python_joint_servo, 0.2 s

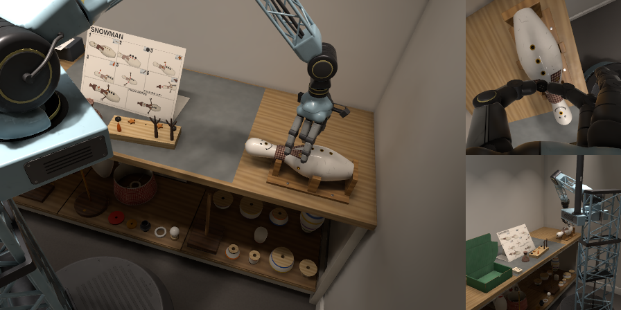R joints -18 69 -41 88 -122 -37 -59, 817 -147 193, 11 -12 -99, -97 -22 -8, 17, tips 0 -24 158, 30 103 172, 0 17 160, -30 103 172. Torso joints 740. Base. Camera 23 -619 961, 48 51 -71, 79 -61 10
arm.servo_j([-0.312, 1.207, -0.719, 1.531, -2.136, -0.648, -1.035])
arm.gripper.move(0.017)
arm.move_thumb(0.000, -0.024, 0.158)
arm.move_index(0.030, 0.103, 0.172)
arm.move_middle(0.000, 0.017, 0.160)
arm.move_ring(-0.030, 0.103, 0.172)
torso.move(0.740)
base.move(0.000, 0.000, 0.000)

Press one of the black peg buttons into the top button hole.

arm.servo_j([-0.314, 1.208, -0.720, 1.530, -2.136, -0.648, -1.032])
arm.gripper.move(0.002)
arm.move_thumb(0.000, -0.020, 0.156)
arm.move_middle(0.000, 0.011, 0.158)
